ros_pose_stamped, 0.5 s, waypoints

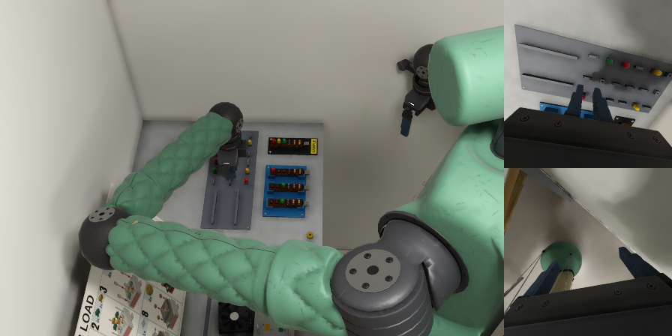R 425 -465 978, 1 1 -100, 1 -100 -1, 110. L 722 -50 910, 0 0 -100, 63 -78 0, 19. Base. Camera -105 630 2359, 44 -40 -80, -73 -68 -6
right_pose: {position: {x: 0.4246, y: -0.4647, z: 0.9784}, orientation: {x: -1.000, y: -0.005, z: -0.004, w: 0.004}}
right_gripper: {position: 0.1100}
left_pose: {position: {x: 0.7220, y: -0.0496, z: 0.9100}, orientation: {x: -0.943, y: -0.332, z: 0.002, w: 0.000}}
left_gripper: {position: 0.0189}
base: {forward: 0.0000, left: 0.0000, turn_left: 0.000}

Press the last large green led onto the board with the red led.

right_pose: {position: {x: 0.4244, y: -0.4649, z: 0.9780}, orientation: {x: -1.000, y: -0.005, z: -0.004, w: 0.005}}
left_pose: {position: {x: 0.7833, y: -0.0380, z: 0.8955}, orientation: {x: -0.945, y: -0.328, z: -0.001, w: 0.002}}
